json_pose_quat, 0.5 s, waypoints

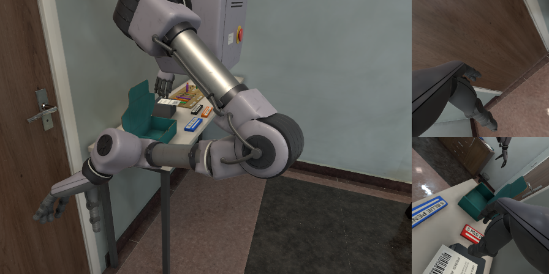R 352 -527 152, 8 -1 -100, -16 99 -2, 63, tips 15 8 125, 24 86 125, 5 86 125, -14 86 122, -36 86 109. L 166 365 135, -3 33 -94, -100 -1 2, 96, tips 15 12 123, 26 -105 124, 5 -106 125, -16 -106 122, -40 -102 103. Base. Camera -256 748 624, 26 -85 -45, -95 -32 5
{"right": {"position": [0.352, -0.527, 0.152], "rotation": [0.040, -0.079, 0.996, -0.006], "gripper": 0.063, "thumb": [0.015, 0.008, 0.125], "index": [0.024, 0.086, 0.125], "middle": [0.005, 0.086, 0.125], "ring": [-0.014, 0.086, 0.122], "little": [-0.036, 0.086, 0.109]}, "left": {"position": [0.166, 0.365, 0.135], "rotation": [0.110, -0.700, 0.694, 0.127], "gripper": 0.096, "thumb": [0.015, 0.012, 0.123], "index": [0.026, -0.105, 0.124], "middle": [0.005, -0.106, 0.125], "ring": [-0.016, -0.106, 0.122], "little": [-0.040, -0.102, 0.103]}, "base": [0.000, 0.000, 0.000]}

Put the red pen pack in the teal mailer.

{"right": {"position": [0.433, -0.523, 0.166], "rotation": [0.026, -0.095, 0.995, -0.021], "gripper": 0.064, "thumb": [0.015, 0.007, 0.124], "index": [0.024, 0.085, 0.125], "little": [-0.036, 0.085, 0.110]}, "left": {"position": [0.167, 0.365, 0.135]}}
